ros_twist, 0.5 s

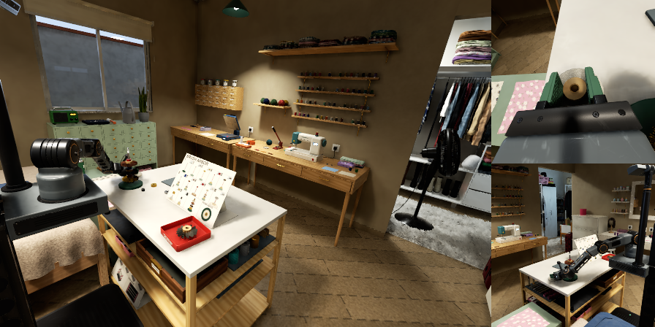R 535 522 829, 93 12 -35, 13 -99 0, 39. Base. Camera -70 -1037 1428, 72 62 -31, 67 -74 8

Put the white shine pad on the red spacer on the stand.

twist: {linear: {x: -0.001, y: 0.000, z: 0.046}, angular: {x: 0.00, y: 0.00, z: 0.00}}
gripper: {position: 0.028}
cmd_vel: {linear: {x: 0.000, y: 0.000}, angular: {z: 0.000}}
